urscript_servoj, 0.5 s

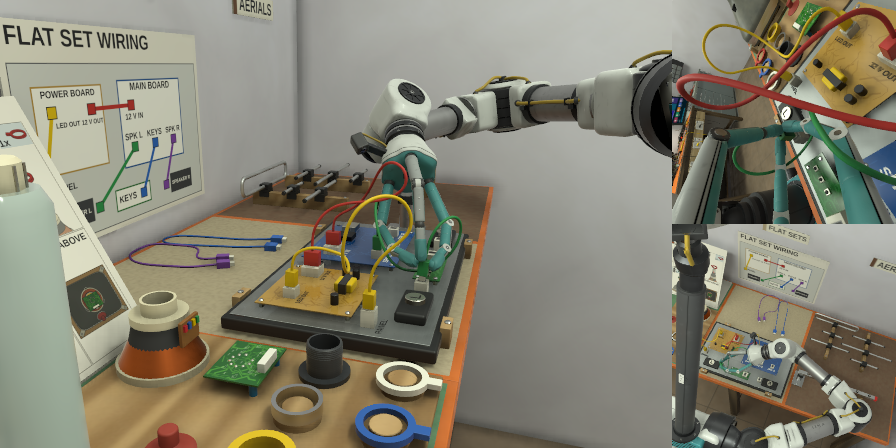R joints 103 56 -93 120 -48 51 -64, 426 49 812, -29 78 -55, 14 -54 -83, 8, tips 0 -7 199, 8 -2 200, -15 3 204. Torso joints 116. Base. Camera 315 671 1042, 32 -90 -29, -94 -34 1
servoj([1.7918, 0.9735, -1.6247, 2.0926, -0.8374, 0.8853, -1.1207])
rq_move(244)
set_thumb([0.000, -0.007, 0.199])
set_index([0.008, -0.002, 0.200])
set_middle([-0.015, 0.003, 0.204])
set_torso([0.116])
set_base([0.000, 0.000, 0.0000])

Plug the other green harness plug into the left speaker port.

servoj([1.7914, 0.9730, -1.6249, 2.0914, -0.8389, 0.8839, -1.1219])
rq_move(255)
set_thumb([0.000, -0.003, 0.199])
set_index([-0.002, 0.009, 0.196])
set_middle([-0.003, 0.000, 0.201])
set_base([0.000, 0.000, 0.0002])
